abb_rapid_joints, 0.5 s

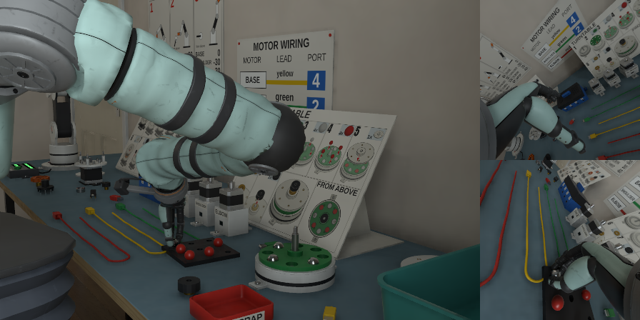R joints 67 34 -80 102 50 -70 83, 467 13 21, 0 0 -100, 85 52 0, 12, tips 13 27 104, 20 50 106, 5 52 105. L joints 79 90 -43 118 113 -98 81, 479 293 364, -1 0 -100, -100 0 1, 81, tips 13 10 103, 18 -89 104, 3 -90 105. Torso joints 241. Base. Camera -202 -724 339, 76 64 -16, 64 -76 0
T_ROB_R: MoveAbsJ [67.1,33.5,-79.5,101.9,50.1,-69.8,83.3], vmax, fine, tool0;
T_ROB_R: g_MoveTo 12.1;
T_ROB_R: Set_thumb [12.9,26.6,104.3];
T_ROB_R: Set_index [20.1,50.5,105.7];
T_ROB_R: Set_middle [5.0,52.1,105.1];
T_ROB_L: MoveAbsJ [79.2,89.6,-43.4,117.8,113.0,-98.4,80.6], vmax, fine, tool0;
T_ROB_L: g_MoveTo 80.6;
T_ROB_L: Set_thumb [12.7,10.3,103.3];
T_ROB_L: Set_index [17.8,-89.0,104.3];
T_ROB_L: Set_middle [3.4,-89.5,105.2];
Set_torso [241.3];
Set_base [0.0,0.0,0.0];

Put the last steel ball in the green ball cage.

T_ROB_R: MoveAbsJ [69.2,34.9,-79.5,103.5,52.5,-70.5,83.7], vmax, fine, tool0;
T_ROB_R: g_MoveTo 0.0;
T_ROB_R: Set_thumb [13.8,37.9,101.2];
T_ROB_R: Set_index [19.1,43.3,102.7];
T_ROB_R: Set_middle [5.2,47.0,103.1];
